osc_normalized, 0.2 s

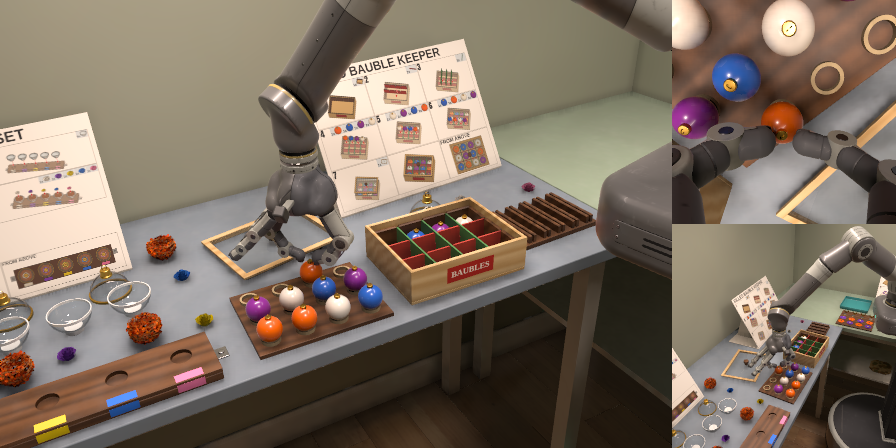R 583 295 854, 0 0 -100, 86 52 0, 13, tips 0 -19 158, 30 123 158, 0 17 160, -30 124 157. Base. Camera -213 811 1455, 70 -51 -49, -62 -78 -7

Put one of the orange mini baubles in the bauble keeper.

[0.000, 0.000, 0.000, 0.000, 0.000, 0.000, 0.85, 0.000, 0.016, -0.003, 0.000, 0.000, 0.000, 0.000, -0.013, 0.000, 0.000, 0.000, 0.000, 0.000, 0.000, 0.000]
